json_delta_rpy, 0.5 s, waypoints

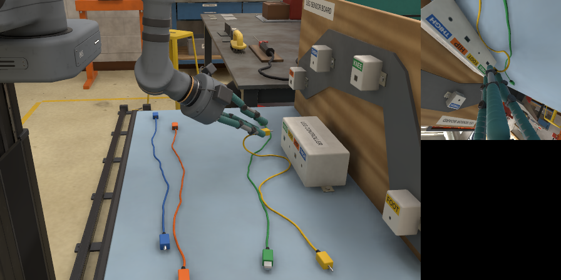R 536 65 76, 78 33 -54, -50 -20 -84, 20. Base. Camera 414 -881 460, 1 91 -40, 100 -1 0

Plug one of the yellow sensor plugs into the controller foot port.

{"arm": {"position": {"x": 8.3, "y": -31.0, "z": -23.3}, "rotation": {"roll": -0.2, "pitch": 0.0, "yaw": -17.4}, "grip": 0.00}, "base": {"forward": 0.0, "left": -0.1, "turn_left": 0.0}}
